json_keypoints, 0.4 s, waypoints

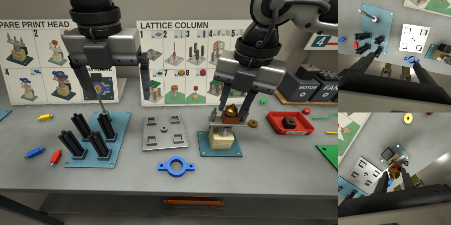R 401 -108 149, 0 0 -100, -38 -92 0, 35. L 369 148 195, 0 0 -100, 10 -99 0, 108. Base. Head 7 43. Camera 122 10 385, 72 9 -69, 12 -99 0
{"right": {"points": [401.4, -108.6, 268.7, 412.0, -82.9, 148.8, 391.0, -133.4, 148.6]}, "left": {"points": [368.6, 148.0, 315.4, 375.3, 84.5, 195.3, 361.9, 211.7, 195.4]}, "base": [0.0, 0.0, 0.000], "head": [0.119, 0.759]}

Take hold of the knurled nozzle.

{"right": {"points": [401.6, -108.5, 269.6, 387.3, -85.1, 149.7, 416.1, -131.6, 149.6]}, "left": {"points": [368.7, 148.0, 315.4, 375.4, 84.5, 195.4, 362.0, 211.6, 195.4]}}
